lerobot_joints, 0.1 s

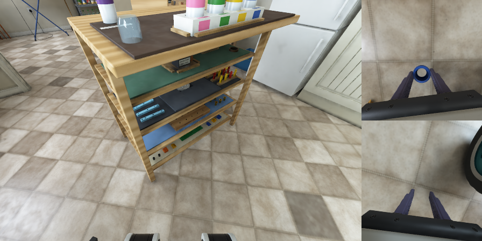R joints -26 6 14 56 -159 33 -28, 60 -353 43, 0 0 -100, 0 100 0, 50. L joints -26 8 11 66 -163 44 -19, 109 356 72, -1 0 -100, 0 -100 0, 56. Torso joints 22. Base. Head 0 46. Camera 151 0 993, 70 0 -72, 0 -100 0
{"right_j1.pos": -26.4, "right_j2.pos": 5.7, "right_j3.pos": 14.2, "right_j4.pos": 56.3, "right_j5.pos": -159.1, "right_j6.pos": 33.3, "right_j7.pos": -28.0, "right_grip.pos": 39, "left_j1.pos": -25.9, "left_j2.pos": 7.6, "left_j3.pos": 11.2, "left_j4.pos": 66.3, "left_j5.pos": -163.2, "left_j6.pos": 43.7, "left_j7.pos": -19.4, "left_grip.pos": 44, "t1.pos": 22.3, "forward.pos": 0.0, "left.pos": 0.0, "turn_left.pos": 0.0, "pan.pos": 0.0, "tilt.pos": 45.9}

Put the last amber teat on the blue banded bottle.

{"right_j1.pos": -26.4, "right_j2.pos": 5.7, "right_j3.pos": 14.2, "right_j4.pos": 56.3, "right_j5.pos": -159.1, "right_j6.pos": 33.3, "right_j7.pos": -28.0, "right_grip.pos": 39, "left_j1.pos": -25.9, "left_j2.pos": 7.6, "left_j3.pos": 11.2, "left_j4.pos": 66.3, "left_j5.pos": -163.2, "left_j6.pos": 43.7, "left_j7.pos": -19.4, "left_grip.pos": 31, "t1.pos": 22.3, "forward.pos": 0.0, "left.pos": 0.0, "turn_left.pos": 2.3, "pan.pos": 0.0, "tilt.pos": 45.9}
